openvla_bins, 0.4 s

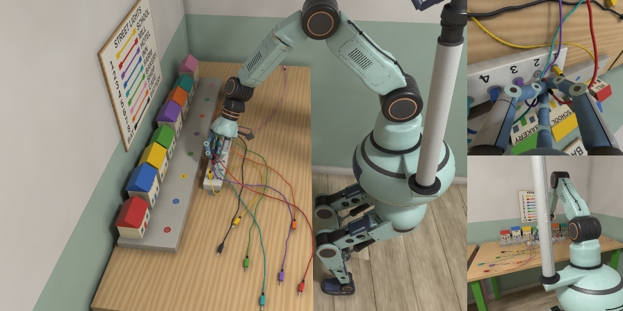R -65 8 1370, -33 90 27, -57 3 -82, 2, tips 0 -4 143, 11 2 146, -11 3 146. Base. Camera 1790, -2 -72 -69

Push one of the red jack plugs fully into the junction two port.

128 120 121 125 125 137 12 128 128 128 128 128 128 128 128 128 128 128 128
